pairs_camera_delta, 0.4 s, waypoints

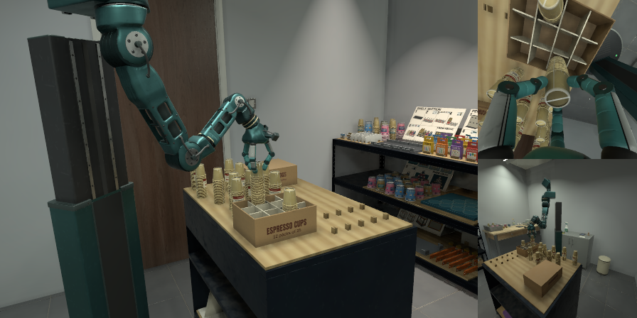R 65 31 1222, 5 98 22, -97 10 -23, 37, tips 0 -27 152, 23 13 152, -23 13 152. Base. Camera 534, -5 -97 -22

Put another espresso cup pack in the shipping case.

position x=+4 y=+58 z=+11 rotation rx=+0.4 ry=-0.1 rz=+0.2 grip=-15 thumb thumb_x=+0 thumb_y=+11 thumb_z=-4 index index_x=-15 index_y=-8 index_z=-6 middle middle_x=+16 middle_y=-10 middle_z=-7 | base forward=+0 left=+0 turn_left=+0.0
